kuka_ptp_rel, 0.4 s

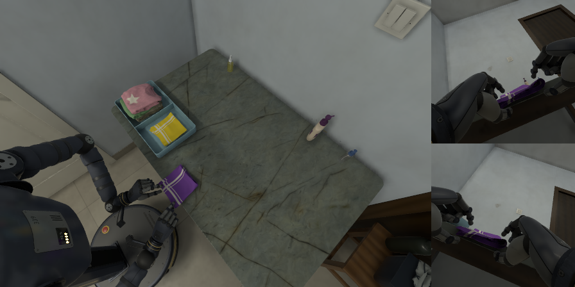R joints -32 12 -18 110 1 31 9, 386 -81 4, 84 43 -34, 37 2 93, 25, tips 15 19 124, 15 75 126, 6 44 74, -10 40 66, -21 39 59. L joints 33 31 -112 106 -85 -92 122, 382 24 -1, 87 -35 -34, -37 -2 -93, 25, tips 15 -19 124, 15 -74 125, 6 -44 74, -10 -40 66, -21 -39 59. Torso joints 602. Base. Camera 473 -303 876, 26 36 -90, 79 -62 -2

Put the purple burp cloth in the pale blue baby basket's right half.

R: PTP_REL {A1 2.65, A2 -0.13, A3 0.03, A4 -0.80, A5 0.30, A6 -1.71, A7 0.62}
R: GRIP(25.5)
L: PTP_REL {A1 1.22, A2 0.17, A3 1.28, A4 -0.73, A5 1.40, A6 1.71, A7 1.10}
L: GRIP(24.8)
